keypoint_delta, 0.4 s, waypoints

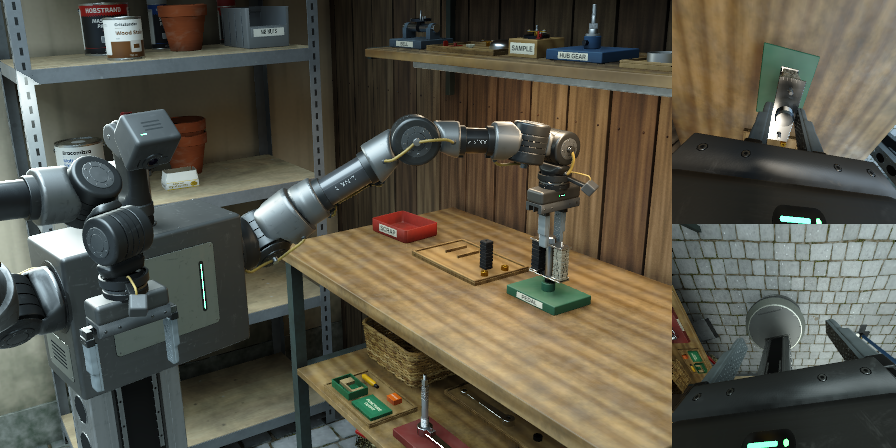R -317 524 973, 0 100 0, -76 0 -65, 110. L 450 537 1514, 0 100 0, -88 0 -48, 30. Base. Camera 679, -1 30 95, 100 4 0

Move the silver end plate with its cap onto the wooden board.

R500500500 L499483500527499515473499485 B500500500
